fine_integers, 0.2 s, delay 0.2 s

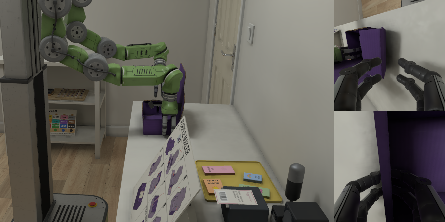R 517 -107 15, 0 0 -100, -4 100 0, 3, tips 19 -11 145, 18 8 144, -18 10 144, -18 -10 145. L 472 219 87, 3 -69 -72, -3 72 -70, 30, tips 18 23 146, 18 -23 147, -18 -23 146, -18 23 146. Base. Camera 473 -1681 689, 2 94 -34, 100 0 5
51719,-10733,1499,-598,31361,31,350,1865,-1118,14532,1842,831,14401,-1842,966,14425,-1842,-994,14457,47167,21949,8733,-569,28956,-11716,3036,1845,2343,14607,1842,-2294,14659,-1842,-2311,14622,-1842,2322,14644,0,0,0

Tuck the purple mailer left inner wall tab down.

51583,-10775,661,-556,31433,50,0,1793,363,13845,1842,-983,13515,-1842,-967,13539,-1842,1003,13457,46372,16596,7783,-1196,28770,-11773,3948,1845,2943,14607,1842,-2994,14659,-1842,-2961,14622,-1842,2971,14644,1,-8,2
